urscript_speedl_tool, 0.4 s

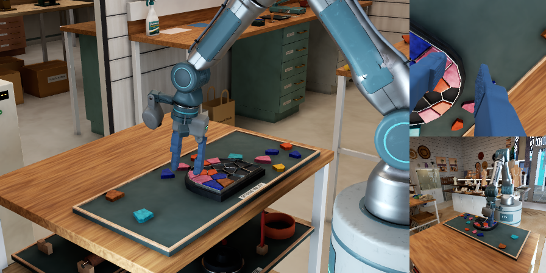R -74 557 1258, -16 99 6, -95 -17 27, 46. Base. Camera 1516, 0 35 93, 100 1 0

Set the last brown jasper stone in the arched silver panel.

speedl(in_tool([0.139, 0.234, 0.041, 0.01, -0.11, 0.58]), a=5)
rq_move(125)
set_base([0.000, 0.000, 0.000])
